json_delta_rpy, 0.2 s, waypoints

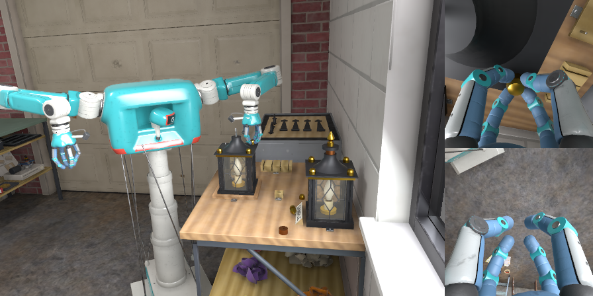R 316 -377 226, 0 0 -100, 40 -92 0, 22, tips 0 -18 123, 18 0 124, 0 18 124, -17 0 123. L 335 368 207, -1 1 -100, -86 -51 0, 15, tips 0 12 121, 16 0 122, 0 -16 122, -12 0 121. Base. Camera 1685 -244 645, -90 32 -30, 35 94 -6

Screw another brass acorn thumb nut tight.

{"right": {"position": {"x": 1.1, "y": -0.3, "z": 0.1}, "thumb": {"thumb_x": 0.0, "thumb_y": -0.6, "thumb_z": -0.6}, "index": {"index_x": -0.1, "index_y": 0.0, "index_z": 0.0}, "middle": {"middle_x": 0.0, "middle_y": -0.1, "middle_z": 0.0}, "ring": {"ring_x": -0.4, "ring_y": 0.0, "ring_z": 0.1}}, "left": {"position": {"x": 4.4, "y": 0.0, "z": 1.9}, "rotation": {"roll": -0.3, "pitch": -0.5, "yaw": -28.2}, "grip": 0.00, "thumb": {"thumb_x": 0.0, "thumb_y": -22.5, "thumb_z": -16.8}, "index": {"index_x": -37.0, "index_y": -2.0, "index_z": -31.0}, "middle": {"middle_x": 0.0, "middle_y": 38.7, "middle_z": -31.9}, "ring": {"ring_x": 32.0, "ring_y": -2.0, "ring_z": -26.0}}, "base": {"forward": 0.1, "left": 0.0, "turn_left": 0.0}}
